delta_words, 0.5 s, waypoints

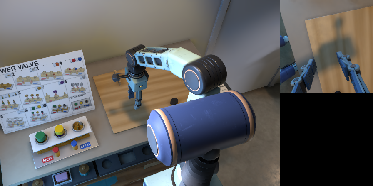R 27 1047 767, 0 100 0, -42 0 91, 54. Base. Camera 1193, 4 79 61, 100 -5 0

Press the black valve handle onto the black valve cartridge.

R right 178 down 48 away 75 tipaway 0 B500500500
